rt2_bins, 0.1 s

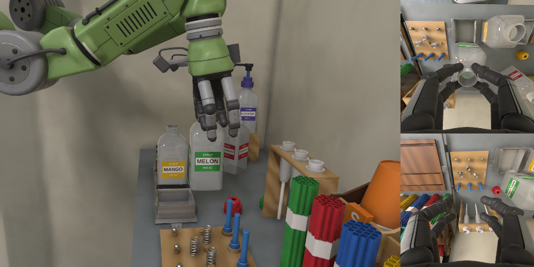R 491 -283 1025, 21 -2 -98, 11 99 0, 50, tips 18 -33 146, 18 33 146, -18 33 146, -18 -33 146. L 532 -89 1001, 8 -1 -100, 12 99 0, 13, tips 19 15 146, 18 -15 145, -18 -14 146, -18 16 146. Base. Camera 314 -778 1156, 27 92 -27, 96 -27 5

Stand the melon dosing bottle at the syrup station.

0 128 128 128 128 128 128 154 128 128 128 128 128 128 128 128 128 128 128 128 112 128 126 128 129 132 255 128 128 128 128 128 128 128 128 128 128 128 128 128 128 128
